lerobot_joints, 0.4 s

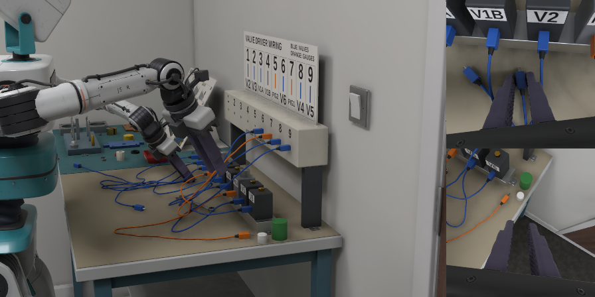R joints 132 77 -122 103 103 -68 -5, 512 -372 220, 44 25 -86, 49 -87 0, 23. L joints 66 48 -85 116 34 -84 91, 526 241 19, 55 20 -81, 33 -94 0, 20. Torso joints 376. Base. Camera 264 -1794 626, 18 95 -24, 98 -19 -2
{"right_j1.pos": 132.4, "right_j2.pos": 77.3, "right_j3.pos": -121.6, "right_j4.pos": 103.4, "right_j5.pos": 103.4, "right_j6.pos": -67.6, "right_j7.pos": -5.2, "right_grip.pos": 18, "left_j1.pos": 66.0, "left_j2.pos": 48.3, "left_j3.pos": -85.4, "left_j4.pos": 115.8, "left_j5.pos": 33.6, "left_j6.pos": -84.3, "left_j7.pos": 90.8, "left_grip.pos": 15, "t1.pos": 376.0, "forward.pos": 0.0, "left.pos": 0.0, "turn_left.pos": 0.0}

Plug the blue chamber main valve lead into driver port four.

{"right_j1.pos": 132.4, "right_j2.pos": 77.3, "right_j3.pos": -121.6, "right_j4.pos": 103.4, "right_j5.pos": 103.3, "right_j6.pos": -67.6, "right_j7.pos": -5.2, "right_grip.pos": 18, "left_j1.pos": 65.9, "left_j2.pos": 48.3, "left_j3.pos": -85.4, "left_j4.pos": 115.9, "left_j5.pos": 33.5, "left_j6.pos": -84.1, "left_j7.pos": 90.8, "left_grip.pos": 0, "t1.pos": 375.9, "forward.pos": 0.1, "left.pos": 0.0, "turn_left.pos": 0.0}
